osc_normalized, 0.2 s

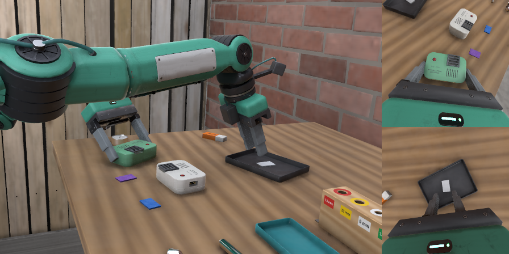R 888 -123 898, 38 6 -92, 15 -99 0, 34. L 644 -20 872, 40 -55 -74, -81 -58 -1, 96. Camera 491 -905 1171, 30 92 -26, 95 -30 4

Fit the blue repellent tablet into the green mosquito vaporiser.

[-0.092, -0.059, 0.149, 0.023, -0.014, 0.162, 0.38, 0.000, 0.000, 0.000, 0.000, 0.000, 0.000, -0.56]
